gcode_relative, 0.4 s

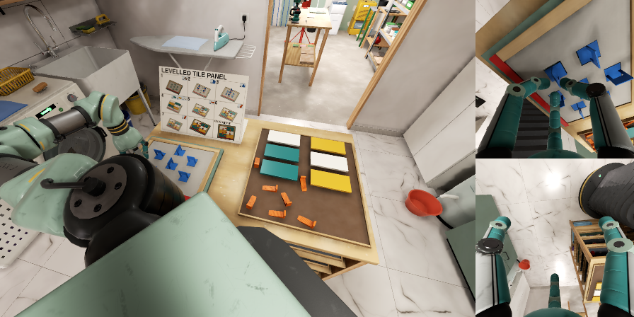R 344 -476 268, 0 0 -100, 0 100 0, 142, tips 0 -82 147, 71 41 147, -71 41 147. L 90 649 86, 6 -9 -99, 82 57 0, 19, tips 0 18 147, 15 -9 146, -15 -8 147. Base. Head 50 50. Camera 72 59 642, 42 49 -76, 76 -65 0

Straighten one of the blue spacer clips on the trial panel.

T2 G91 G1 X2.3 Y-4.0 Z-24.9 A0.0 B0.2 C0.8 S9.2
T2 M100 (thumb) 0.0 -5.2 -0.2
T2 M100 (index) -4.2 2.6 0.0
T2 M100 (middle) 4.4 2.8 0.3
